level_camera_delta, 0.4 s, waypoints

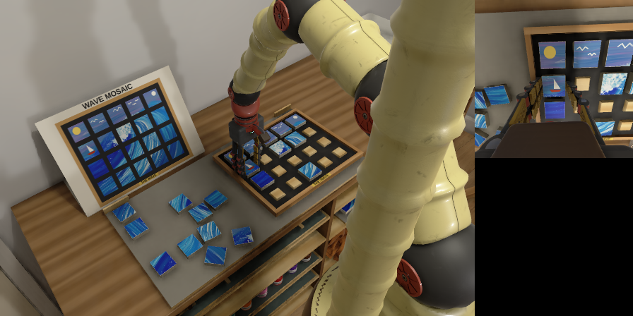R -11 890 865, 0 100 -1, 78 0 63, 53. Base. Camera 940, -3 70 71, 100 5 0

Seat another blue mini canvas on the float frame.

R495472497 B500500500
